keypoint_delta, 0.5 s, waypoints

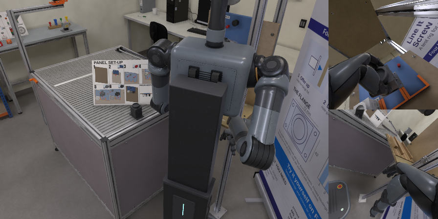R 342 912 972, 1 100 -1, -26 1 96, 96, tips 17 -13 122, 29 106 123, 6 107 125, -18 107 121. L 362 536 1412, 84 7 54, -9 100 3, 46, tips 17 -14 124, 26 -76 125, 6 -76 125, -14 -43 56. Base. Camera 1854, 0 57 82, 100 0 0

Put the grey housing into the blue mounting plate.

R499500500 L533474541493479513492509507t504465491i498518496m500518494r500500500 B500500500
